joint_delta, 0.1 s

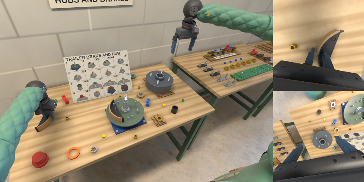R joints 130 35 -104 95 -58 97 -122, 731 -114 382, 0 0 -100, 0 100 0, 110. L joints 116 67 -123 83 101 -82 -9, 798 660 38, 0 0 -100, 36 93 0, 26. Torso joints 496. Base. Camera 98 456 757, 68 -33 -66, -39 -92 6

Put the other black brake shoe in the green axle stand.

L500500500500500500500477 B500500500
